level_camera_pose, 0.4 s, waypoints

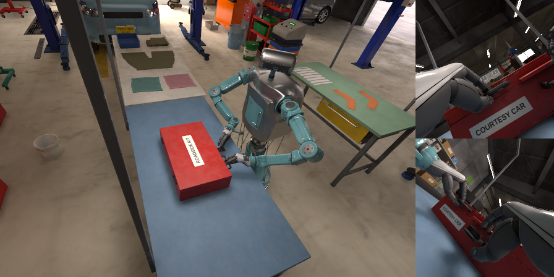R 182 957 957, -37 64 -67, -31 -76 -56, 50, tips 15 14 124, 21 79 125, 4 79 125. L 198 933 789, -82 57 -1, 56 81 21, 0, tips 16 -42 123, 24 -52 126, 4 -44 123. Base. Camera 1030, 6 68 73, 100 -9 0
R545739489463564433469424444050t500500500i500500500m500500500 L550733447418557499556581521000t500500500i500500500m500500500 B500500500

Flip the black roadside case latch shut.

R545733483463565433469424444050i500501500m501500499 L551734447418558499556580521000t499488495i496514494m500501499
